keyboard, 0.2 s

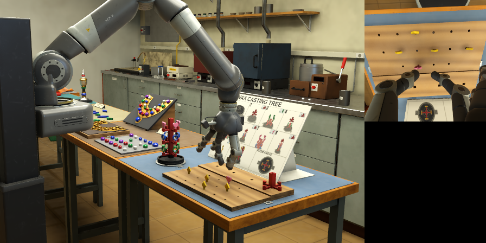R 150 404 1415, -2 100 3, -47 -3 88, 28, tips 0 -26 176, 30 125 157, 0 24 179, -30 125 157. Base. Camera 480, 0 19 98, 100 -1 0

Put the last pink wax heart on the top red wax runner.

> d8 f11 s13 q4
